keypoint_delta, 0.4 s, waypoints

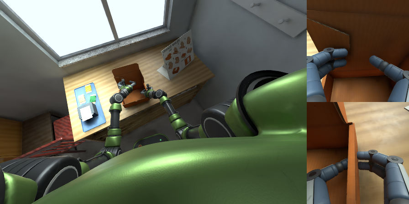R -69 836 513, -28 62 73, 93 0 36, 4, tips 0 -16 128, 12 5 130, -12 5 129. L -225 714 511, -21 43 88, 97 0 23, 42, tips 0 31 130, 12 -27 129, -12 -29 130. Base. Camera 1647, 0 91 41, 100 0 0

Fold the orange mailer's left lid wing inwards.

R499517495502489510494489507t500514491i500489493m500491494 L503496431490515494484515483t500501500i500498502m500500500 B500500500
